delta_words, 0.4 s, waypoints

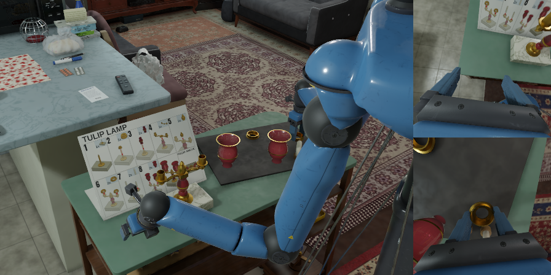R 388 995 1571, -1 100 4, 78 -2 62, 50. L -184 903 922, -28 82 51, 86 -2 50, 94. Base. Camera 1783, 0 54 84, 100 0 0

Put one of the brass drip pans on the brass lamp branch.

R left 117 up 86 away 1 tipaway 7 ccw 21 tipleft 1 close 10 L right 0 B500500500
